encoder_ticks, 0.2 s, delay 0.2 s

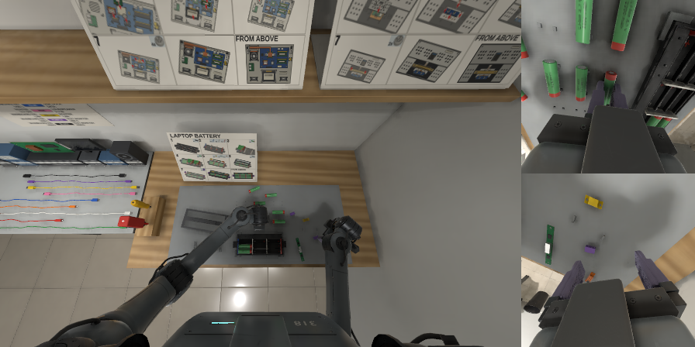R joints -24 -9 10 109 34 -83 -92, 259 -314 87, 0 0 -100, 71 -70 0, 94. L joints 7 7 -47 77 -38 -74 -6, 309 6 28, 0 0 -100, -100 -1 0, 17. Torso joints 641. Base. Head 0 69. Camera 216 0 948, 36 0 -93, 0 -100 0
1777,1950,2162,3292,2430,1099,1005,94,2128,2126,1519,2929,1611,1207,1983,17,641,0,0,2048,2049,2831

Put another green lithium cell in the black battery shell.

1776,1949,2162,3293,2430,1099,1005,94,2019,2096,1671,3047,1482,1089,1970,0,641,0,0,2048,2048,2830
